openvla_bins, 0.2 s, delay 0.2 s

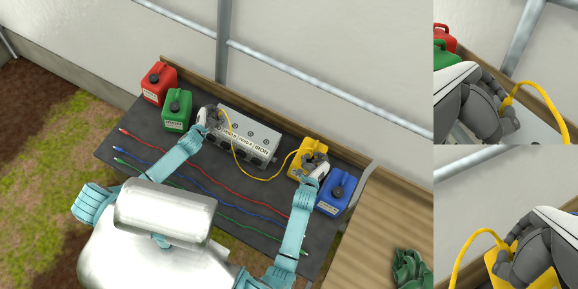R 345 33 1463, -23 -61 75, 97 -22 12, 3, tips 18 34 106, 19 58 107, 6 45 63. L 20 -120 1579, 79 -12 60, 42 82 -39, 3, tips 19 -34 106, 19 -58 107, 6 -45 63. Base. Camera 2305, 3 -45 -89

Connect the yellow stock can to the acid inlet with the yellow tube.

127 130 131 127 129 127 0 129 142 118 130 117 118 128 128 128 128 130 131 128 128 128 0 130 115 118 130 139 119 128 129 129 128 128 128
